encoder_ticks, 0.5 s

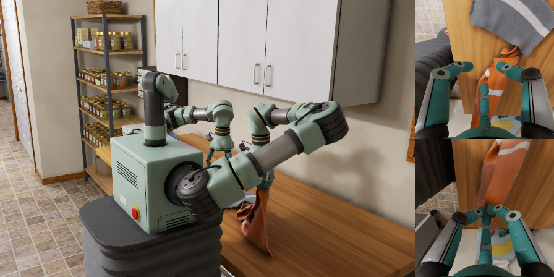R joints 122 25 -100 122 -97 96 -92, 376 -72 253, 7 -2 -100, 91 -41 7, 3, tips 0 -6 148, 10 7 148, -8 9 148. L joints 95 47 -77 121 -124 127 63, 410 208 211, 0 -1 -100, 85 53 -1, 49, tips 0 33 147, 28 -16 146, -28 -16 147. Torso joints 480. Base. Camera -441 -989 765, 53 80 -28, 84 -55 1
3432,2332,909,3435,948,3142,998,3,0,-6,148,10,7,148,-8,9,148,3128,2581,1168,3424,638,3498,2760,49,0,33,147,28,-16,146,-28,-16,147,480,0,0,2048

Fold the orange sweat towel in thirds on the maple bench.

3404,2322,865,3268,973,3180,957,25,0,19,131,-18,-10,125,18,-11,125,3100,2556,1200,3438,609,3524,2860,50,0,33,146,28,-17,146,-29,-16,147,481,0,0,2048
